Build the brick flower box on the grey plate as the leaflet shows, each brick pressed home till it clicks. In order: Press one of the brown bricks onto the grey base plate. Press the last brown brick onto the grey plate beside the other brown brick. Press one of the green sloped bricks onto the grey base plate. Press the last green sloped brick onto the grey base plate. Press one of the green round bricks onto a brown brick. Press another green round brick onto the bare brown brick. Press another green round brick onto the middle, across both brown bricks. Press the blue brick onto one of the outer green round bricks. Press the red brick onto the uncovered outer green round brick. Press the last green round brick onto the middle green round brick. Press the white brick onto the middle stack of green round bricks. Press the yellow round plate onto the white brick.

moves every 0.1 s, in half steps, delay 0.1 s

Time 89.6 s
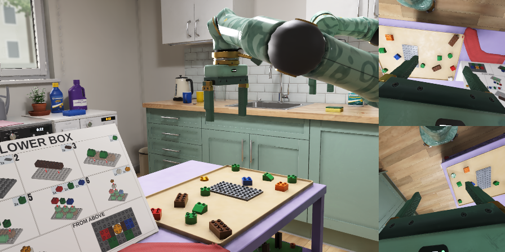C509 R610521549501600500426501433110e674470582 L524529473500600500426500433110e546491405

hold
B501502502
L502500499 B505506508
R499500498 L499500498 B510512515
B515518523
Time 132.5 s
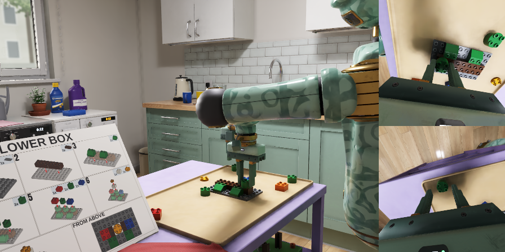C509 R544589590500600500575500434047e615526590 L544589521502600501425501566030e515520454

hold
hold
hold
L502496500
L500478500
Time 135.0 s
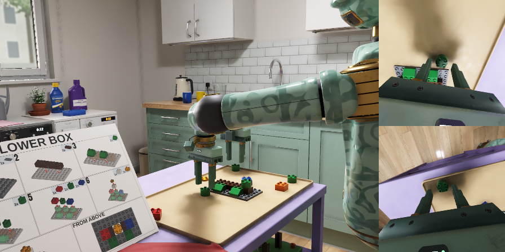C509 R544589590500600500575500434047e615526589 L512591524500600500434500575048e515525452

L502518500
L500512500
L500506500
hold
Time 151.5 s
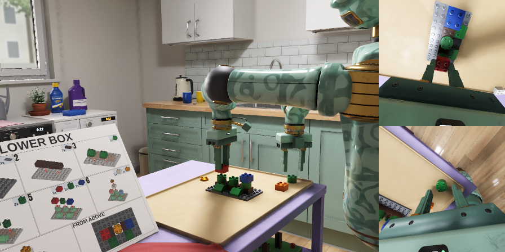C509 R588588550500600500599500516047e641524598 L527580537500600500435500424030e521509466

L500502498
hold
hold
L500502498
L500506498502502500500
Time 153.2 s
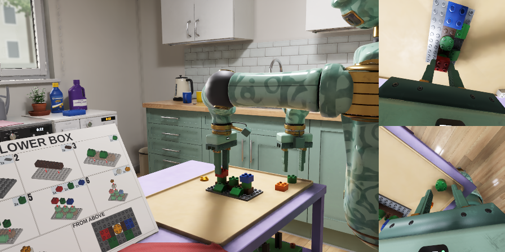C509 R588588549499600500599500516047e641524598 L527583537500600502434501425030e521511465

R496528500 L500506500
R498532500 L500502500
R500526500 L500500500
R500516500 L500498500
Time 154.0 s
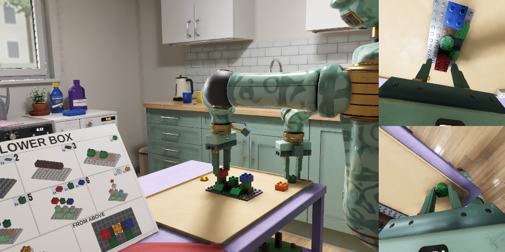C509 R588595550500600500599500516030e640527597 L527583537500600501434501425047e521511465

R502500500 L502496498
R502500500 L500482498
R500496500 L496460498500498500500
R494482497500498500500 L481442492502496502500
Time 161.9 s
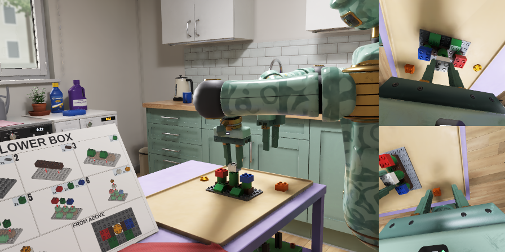C509 R568568549500600500566500575048e623509595 L536576529508599509424500565030e514515453

hold
hold
hold
L500500498
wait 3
L500502498502502500500
L500504498
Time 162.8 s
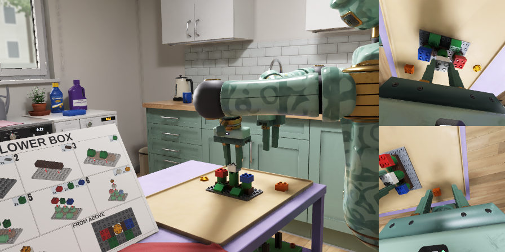C509 R568568549500600500566500575048e623509595 L536576529508599509424500565030e514516453

L500506498502502498500
L500508500
L500514500
L500520500
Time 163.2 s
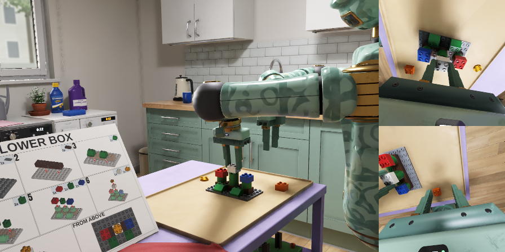C509 R568567549500600500566500575048e623509595 L536577529509599510425500566030e514517452

L500528500
L500534498
hold
L500534498498500500500
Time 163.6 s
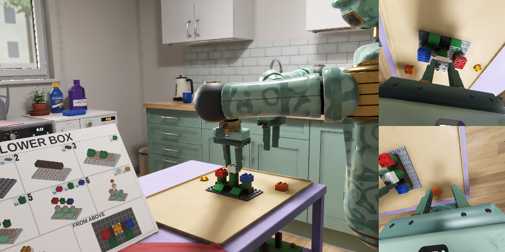C509 R569567548500600500566500575048e623509595 L536577529509599511425500566031e513517452

hold
hold
L500516498
L500504498
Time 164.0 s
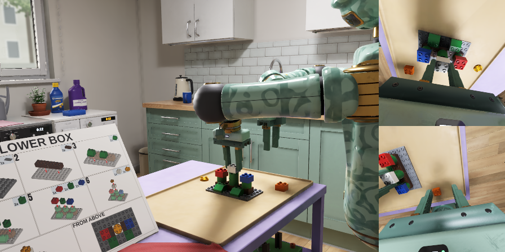C509 R569567548500600500566500575048e623509595 L536578529509599511425500566030e513518452

L498502500
L498502498
hold
L502502496
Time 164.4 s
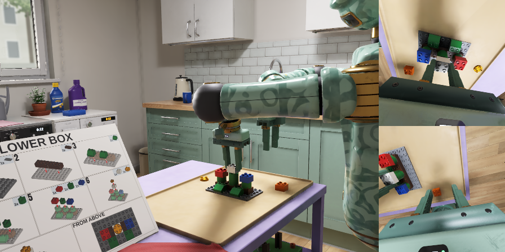C509 R568567549500600500566500575048e623509595 L535578529509599510425500566030e513517452

hold
L504502498
L504500500
L504500502
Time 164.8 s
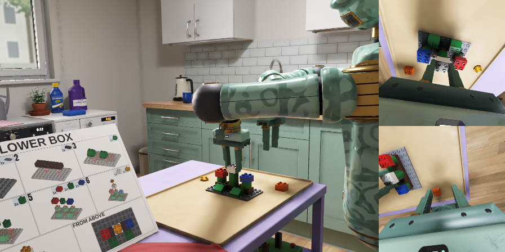C509 R568567549500600500566500575048e623509595 L536578529509599511425500566030e513517452

L502500504
L500500504
L498500500
L498502498
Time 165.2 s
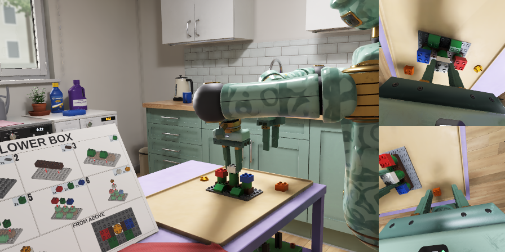C509 R568567549500600500566500575048e623509595 L536578529509599510425500566030e514517452

hold
L502504498
L502510498
L502518498
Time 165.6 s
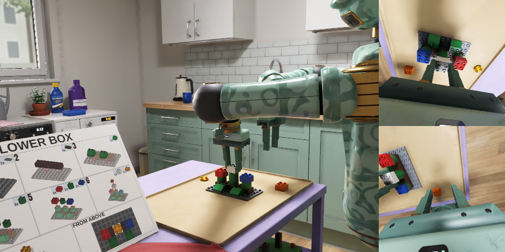C509 R568567549500600500566500575048e623509595 L536578529509599511425500566030e513517452

L502524498
L502526498
hold
hold
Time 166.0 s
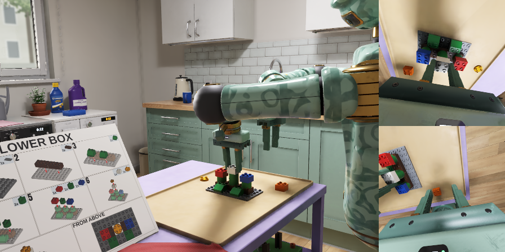C509 R569567548500600500566500575048e623509595 L536579529509599511425499566030e514518452

hold
hold
L502516498
L502506498
L502502498
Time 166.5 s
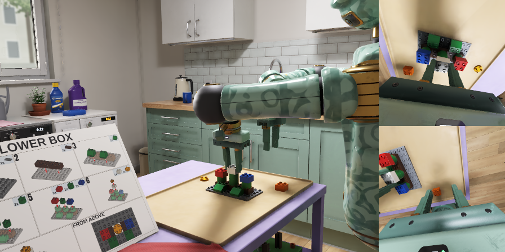C509 R568568549500600500566500575048e623509595 L536579529509599511425500566030e513518452

L502500498498500500517
L502498498
hold
hold
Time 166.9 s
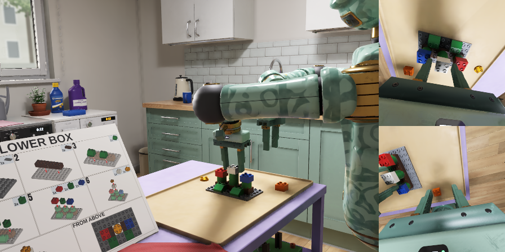C509 R568567549500600500566500575048e623509595 L536579529509599510425500566047e513518452

L500496498
L501474494
L502450482
L503434445
L501434407
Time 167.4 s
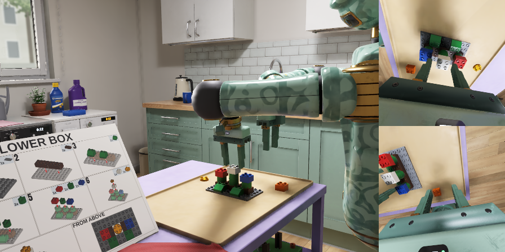C509 R568568549500600500566500575048e623509595 L536572526509599510425500566047e511512447

L502444395
L502458403
L505472427
L503482451
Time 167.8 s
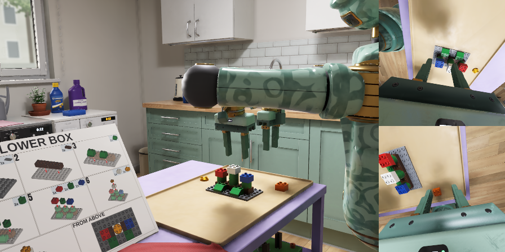C509 R568567549500600500566500575048e623509595 L536561506509599511425499566047e507505430

L502492476
hold
L502500498
hold
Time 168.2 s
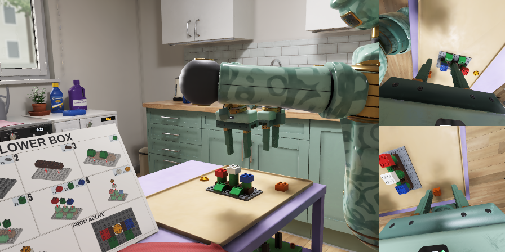C509 R568568549500600500566500575048e623509595 L536560502509599510425500566047e507505427

R498498500 L497500492
R484500504500498500500 L480510458494500505500
R466504505500496500500 L462522423489500509500
R441514510500490500500 L458534420485500512500
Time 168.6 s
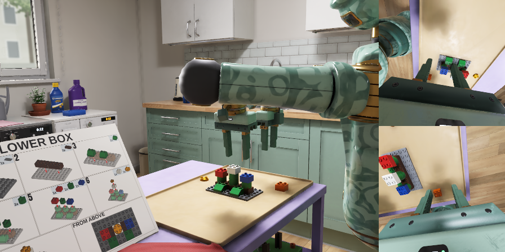C509 R565568550500600500565500576048e621509594 L532562494506600507425500566047e507505420

R421526516500484500500 L468538439485500512500
R402536524500480500500 L483526468491500509500
R390542525500478502500
R384544524500478502500
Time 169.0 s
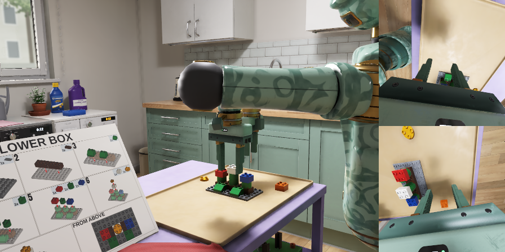C509 R546575554501600500554500584048e608511587 L527568486500600500425500566047e507506416

R386544523500478502500
R390544525502478502500
R398542522502478502500
R413538519500478502500
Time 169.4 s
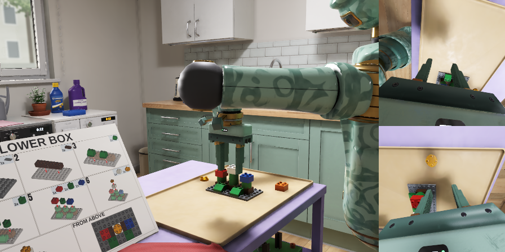C509 R523584559501600500541500591048e592516573 L527567486500600500425500566047e507506416

R431534515500480504500
R455528511502486504500
R476522504502492502500
R490512503
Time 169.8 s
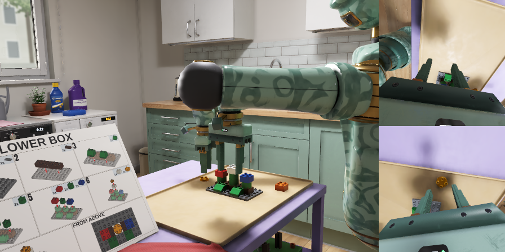C509 R513590561501600500531500595048e583521560 L527567486500600500425500566047e507506416

hold
hold
hold
R500510502500500500494
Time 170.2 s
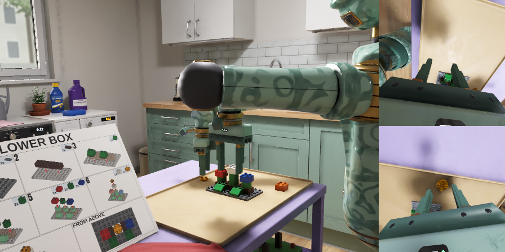C509 R512590561500600500530500595048e583521559 L527567486500600500425500566047e507506416

R498522504
R498526502
R498522500
R500516500
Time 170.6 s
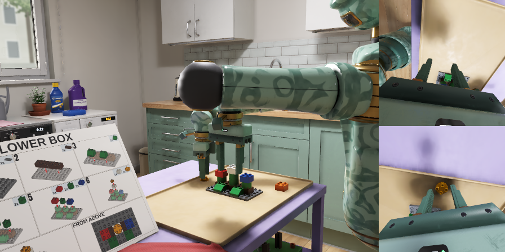C509 R512595562500600500530500595042e582524556 L527567486500600500425500566047e507506416

R502512500
hold
R500502500500500502460
R500500500500500502460
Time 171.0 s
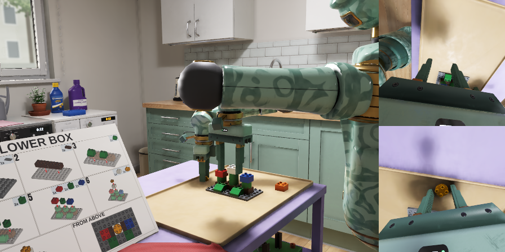C509 R512597562500600500530500595041e582526556 L527567486500600500425500566047e507506416

R500500500500500500460
hold
R502496500500498500500
R502478498500496500500
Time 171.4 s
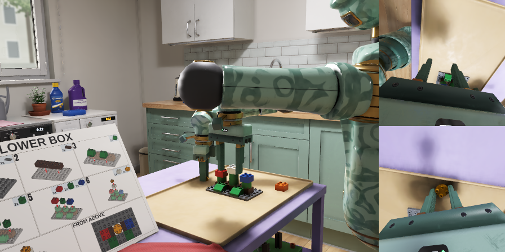C509 R512597562500600500530500596030e582526556 L527567486500600500425500566047e507506416

R502454498500490500500
R507426491500476500500
R518410476500462500500
R541414446500456500500
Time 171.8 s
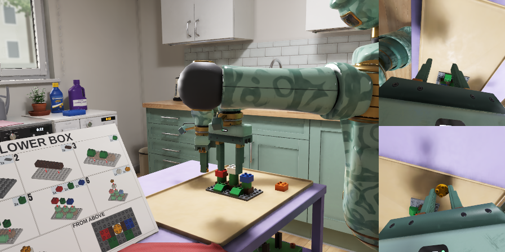C509 R513584560499600500514500599030e585517563 L527567486500600500425500566047e507506416

R562430413500452500500
R574452398500450500500
R574470398500452498500
R566484411498454498500
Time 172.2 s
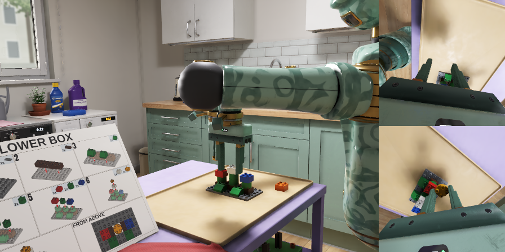C509 R526573541499600501480499598030e591508572 L527567486500600500425500566047e507506416

R551490429498456498500
R535498450498466498500
R523506468500478500500
R510510483500490500500e500514500
